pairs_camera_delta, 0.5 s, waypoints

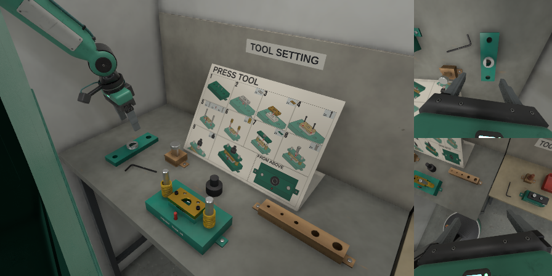R 284 143 244, 7 51 85, 99 8 -13, 110. L -246 -53 844, 16 74 66, -66 -41 63, 79. Base. Camera 555, 0 -83 -56

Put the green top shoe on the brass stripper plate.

R: position x=+0 y=+0 z=+0 rotation rx=+0.0 ry=+0.0 rz=+0.1 | L: position x=-10 y=+53 z=+54 rotation rx=+1.1 ry=-7.7 rz=-6.6 | base forward=+0 left=+0 turn_left=+0.0
